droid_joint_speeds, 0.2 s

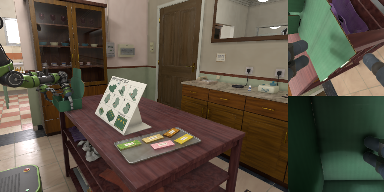R joints -28 10 82 -41 -101 -71, 502 -92 22, 10 -3 -99, -10 99 -4, 75, tips 0 -46 146, 12 45 146, -12 45 147. L joints 30 -12 102 10 -89 -82, 421 271 27, 47 -61 -64, -39 51 -77, 74, tips 0 46 145, 12 -46 147, -12 -45 146. Torso joints 694. Base. Camera 252 -1503 431, 54 81 -24, 84 -55 1

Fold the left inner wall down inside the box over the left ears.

[0.00, 0.00, 0.00, 0.00, 0.00, 0.00, 0.35, 0.000, 0.000, 0.000, 0.000, 0.000, 0.000, 0.000, 0.000, 0.000, -0.25, 0.04, -0.04, -0.01, 0.05, 0.24, 0.41, 0.000, 0.000, 0.000, 0.000, 0.000, 0.000, 0.000, 0.000, 0.000, 0.000, 0.000, 0.000, 0.00]
